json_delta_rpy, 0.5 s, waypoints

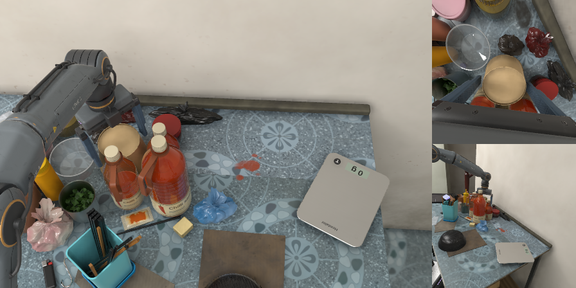R 602 418 77, 0 -10 -99, 100 0 0, 128. Camera 378 -247 1090, 34 42 -84, 76 -65 -2

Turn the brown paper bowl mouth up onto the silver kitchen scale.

{"arm": {"position": {"x": 0.0, "y": 0.0, "z": -4.6}, "rotation": {"roll": 0.1, "pitch": -0.2, "yaw": 0.2}, "grip": 0.98}}
